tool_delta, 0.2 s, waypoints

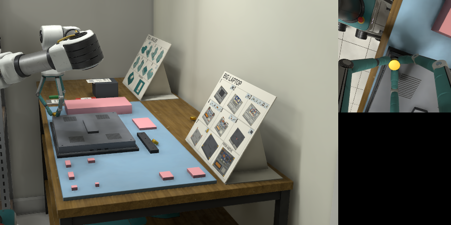R -427 493 1765, 0 100 0, 99 0 13, 18, tips 0 -15 199, 12 7 199, -14 8 199. Base. Camera 553, 0 27 96, 100 -1 0

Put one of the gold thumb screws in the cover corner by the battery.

R500500502500500570485t500507498i489495496m508495497 B500500500
